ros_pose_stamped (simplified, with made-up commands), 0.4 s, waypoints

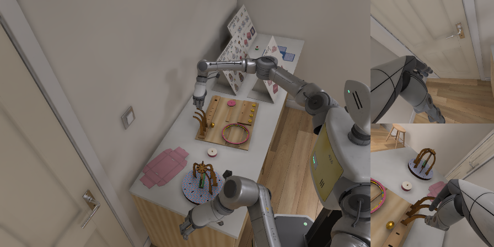R 611 -556 202, 2 -1 -100, 25 97 0, 5, tips 16 35 134, 17 66 136, 6 47 80, -11 43 71. L 569 248 414, 0 0 -100, -96 -29 0, 104, tips 9 10 133, 25 -112 135, 6 -113 135, -11 -113 131. Base. Camera 531 625 1310, 11 -68 -73, -99 -8 -7
right_pose: {position: {x: 0.6111, y: -0.5557, z: 0.2019}, orientation: {x: 0.127, y: 0.992, z: -0.001, w: 0.009}}
right_gripper: {position: 0.0054}
right_thumb: {thumb_x: 0.0160, thumb_y: 0.0351, thumb_z: 0.1344}
right_index: {index_x: 0.0171, index_y: 0.0661, index_z: 0.1357}
right_middle: {middle_x: 0.0064, middle_y: 0.0473, middle_z: 0.0798}
right_ring: {ring_x: -0.0106, ring_y: 0.0434, ring_z: 0.0710}
left_pose: {position: {x: 0.5690, y: 0.2482, z: 0.4144}, orientation: {x: 0.804, y: -0.594, z: 0.000, w: 0.001}}
left_gripper: {position: 0.1037}
left_thumb: {thumb_x: 0.0088, thumb_y: 0.0099, thumb_z: 0.1331}
left_index: {index_x: 0.0249, index_y: -0.1124, index_z: 0.1349}
left_middle: {middle_x: 0.0065, middle_y: -0.1126, middle_z: 0.1353}
left_ring: {ring_x: -0.0113, ring_y: -0.1132, ring_z: 0.1313}
base: {forward: 0.0000, left: 0.0000, turn_left: 0.000}

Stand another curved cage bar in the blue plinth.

right_pose: {position: {x: 0.6117, y: -0.5560, z: 0.1744}, orientation: {x: 0.123, y: 0.992, z: -0.001, w: 0.008}}
right_gripper: {position: 0.0055}
right_thumb: {thumb_x: 0.0158, thumb_y: 0.0347, thumb_z: 0.1343}
right_index: {index_x: 0.0170, index_y: 0.0660, index_z: 0.1357}
right_middle: {middle_x: 0.0063, middle_y: 0.0473, middle_z: 0.0799}
right_ring: {ring_x: -0.0107, ring_y: 0.0430, ring_z: 0.0710}
left_pose: {position: {x: 0.5690, y: 0.2483, z: 0.4144}, orientation: {x: 0.804, y: -0.594, z: 0.000, w: 0.002}}
base: {forward: -0.0002, left: 0.0001, turn_left: 0.000}
